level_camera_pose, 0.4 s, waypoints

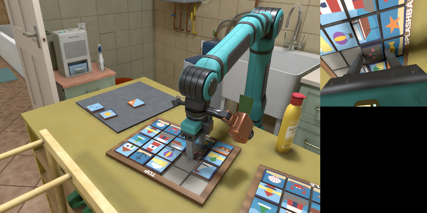R 117 476 621, 7 100 6, 58 -9 81, 63. Camera 507, 0 47 88, 100 -1 0
R529619405507600506558491581063

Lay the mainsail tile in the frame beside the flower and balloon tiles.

R524612413507600506558491581065
